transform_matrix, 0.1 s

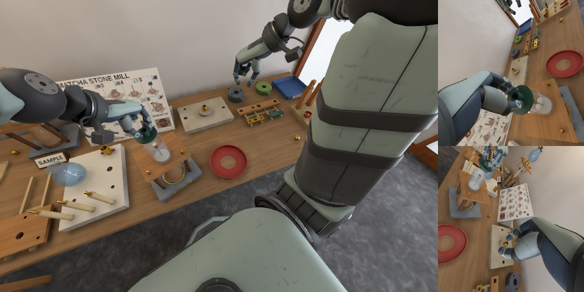R 414 -312 360, 0 0 -100, 74 67 0, 10, tips 13 23 105, 13 55 105, 5 36 62, -8 34 55. L 427 6 323, -3 -2 -100, -59 81 0, 15, tips 13 -24 105, 20 -52 106, 5 -51 105, -9 -36 47. Base. Head -32 57. Camera 113 -38 629, 46 -28 -84, -52 -85 0
right matrix: -0.675 0.738 -0.002 0.414 0.738 0.675 0.001 -0.312 0.002 -0.001 -1.000 0.360; gripper: 0.010; thumb: 0.013 0.023 0.105; index: 0.013 0.055 0.105; middle: 0.005 0.036 0.062; ring: -0.008 0.034 0.055
left matrix: -0.807 -0.590 -0.026 0.427 -0.589 0.807 -0.024 0.006 0.035 -0.004 -0.999 0.323; gripper: 0.015; thumb: 0.013 -0.024 0.105; index: 0.020 -0.052 0.106; middle: 0.005 -0.051 0.105; ring: -0.009 -0.036 0.047
base: 0.000 0.000 0.000
head: -0.551 0.999

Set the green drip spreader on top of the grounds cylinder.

right matrix: -0.783 0.622 0.006 0.433 0.622 0.783 0.001 -0.294 -0.004 0.004 -1.000 0.360; index: 0.012 0.054 0.105; middle: 0.005 0.036 0.063
left matrix: -0.808 -0.589 -0.025 0.425 -0.588 0.808 -0.026 0.001 0.036 -0.006 -0.999 0.310; gripper: 0.000; thumb: 0.015 -0.036 0.102; index: 0.019 -0.046 0.104; middle: 0.005 -0.047 0.103
head: -0.548 1.000
